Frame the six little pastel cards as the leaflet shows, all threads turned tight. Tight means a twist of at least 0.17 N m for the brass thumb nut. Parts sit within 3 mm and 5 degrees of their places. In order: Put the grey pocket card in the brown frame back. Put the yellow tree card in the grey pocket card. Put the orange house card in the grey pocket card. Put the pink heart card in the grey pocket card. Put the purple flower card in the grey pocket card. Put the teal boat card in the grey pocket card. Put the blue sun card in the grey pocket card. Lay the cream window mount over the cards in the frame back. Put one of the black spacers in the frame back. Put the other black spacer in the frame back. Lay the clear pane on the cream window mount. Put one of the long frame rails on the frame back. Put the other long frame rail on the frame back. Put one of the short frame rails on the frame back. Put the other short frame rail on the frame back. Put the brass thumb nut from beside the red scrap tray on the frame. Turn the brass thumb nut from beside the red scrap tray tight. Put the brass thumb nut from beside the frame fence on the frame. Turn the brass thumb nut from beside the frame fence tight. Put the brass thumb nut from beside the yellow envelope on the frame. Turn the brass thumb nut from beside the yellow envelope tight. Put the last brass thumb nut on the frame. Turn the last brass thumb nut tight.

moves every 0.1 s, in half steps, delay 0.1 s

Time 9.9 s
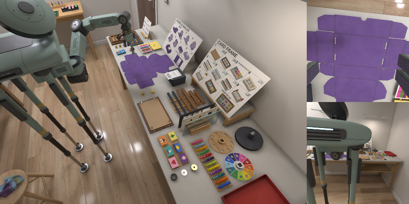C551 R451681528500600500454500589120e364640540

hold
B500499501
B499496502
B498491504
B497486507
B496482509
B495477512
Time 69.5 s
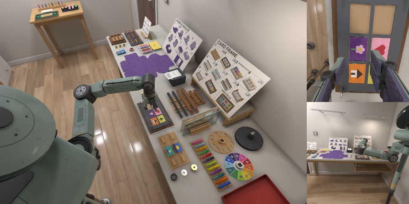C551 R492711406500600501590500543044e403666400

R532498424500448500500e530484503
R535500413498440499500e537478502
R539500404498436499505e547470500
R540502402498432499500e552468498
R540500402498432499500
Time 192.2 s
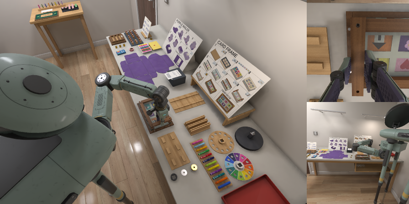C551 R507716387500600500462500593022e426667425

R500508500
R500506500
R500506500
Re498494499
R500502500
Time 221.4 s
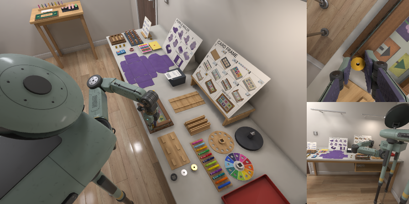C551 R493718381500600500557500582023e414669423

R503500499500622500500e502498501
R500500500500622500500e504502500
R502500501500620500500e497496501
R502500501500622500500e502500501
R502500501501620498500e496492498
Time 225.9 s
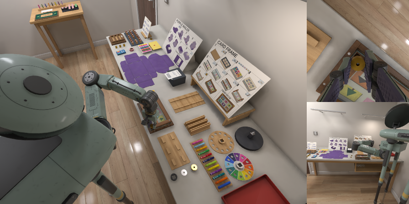C551 R493718381500600500419500559023e412660421

R502500501498620499500e509544509
R502500501499622497500
R503500499499620497500e501518503
R503500499501618498500e497500501
R503500499500620500500e503510504
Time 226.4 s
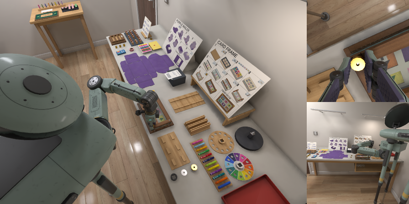C551 R493718381500600499517501599023e414670423

R503500499500622500500e499498502
R503500499500620500500e499498502
R503500499499620497500e497490496
R501500498499620497500e499500497
R501500498501620498500e502510501
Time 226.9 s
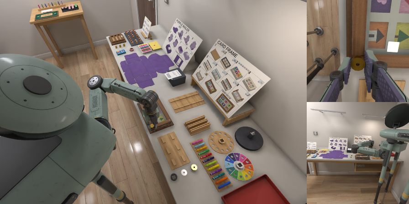C551 R493718381499600500595501530023e414670423

R501500498500620500500e502500501
R501500498498622499500e500504500
R501500498498620499500e498498499
R501500498500620500500e500496500
R501500498500622500500e503514504
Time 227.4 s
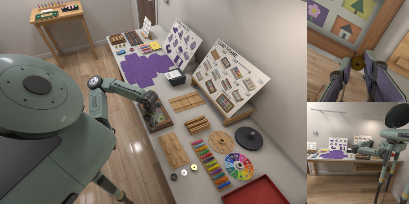C551 R493718381500600500570500428023e414670423

R500500500500624500500
R500500500500614500500e511540505
R500500500498570499500
R500500500498526499500
R500500500500506500500
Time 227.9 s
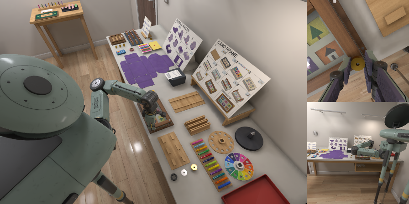C551 R493718381500600500481500402023e416677424

hold
R500500500500492500510
R500500500500450500509e495478497
R500500500500406500500
R500500500500384500500e487456494
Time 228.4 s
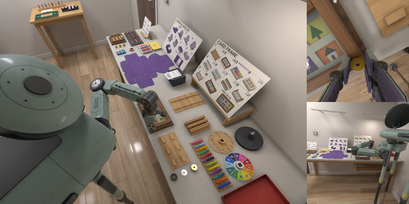C551 R493718381500600500494500400026e415675424

R500502500500378500500
R500500500500378500500e491454491
R500500500500378500500
R500500500500380500500e492454489
R500500500498378499500
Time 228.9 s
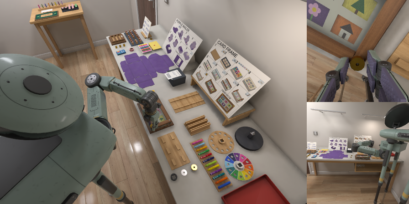C551 R493718381500600500585500447032e413664422

R500498500498378499500e489454486
R500500500500380500500e494448484
R500500500500380500500
R500500500500378500500
R500500500500378500500e496480494
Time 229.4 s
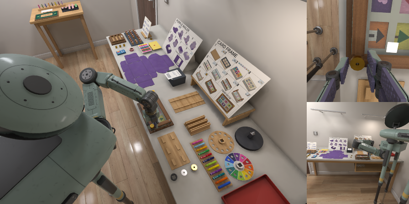C551 R493718381500600500586500552032e411652418

R500500500500378500500e499504502
R500500500498380499500e497506501
R500500500500378500500e499504502
R500500500500378500500e498496499
R500500500500380500500e502502501
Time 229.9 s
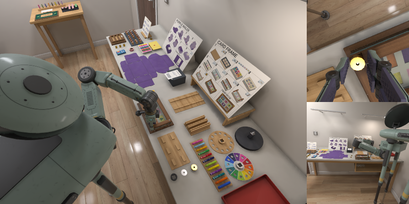C551 R493718381500600500491500600032e410650417

R500500500500382500500e500498500
R500500500500380500500e502502501
R500500500500378500500e498496499
R500500500498380499500e498502499
R500500500498380499500e499498497
